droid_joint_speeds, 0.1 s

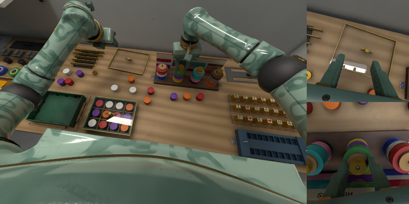R joints 75 12 -75 66 104 -110 76, 550 -69 111, -1 1 -100, -20 98 1, 37. L joints 43 39 -31 107 67 -104 -113, 575 273 181, 57 -1 -82, 0 -100 1, 47. Torso joints 353. Base. Camera 122 9 568, 43 6 -90, 14 -99 0

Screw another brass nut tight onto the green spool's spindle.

[-0.08, -0.03, 0.15, 0.01, -0.09, -0.12, -2.08, 0.66, 0.00, 0.00, 0.00, 0.00, 0.00, 0.00, 0.00, 0.57, 0.000, 0.000, 0.000, 0.00]
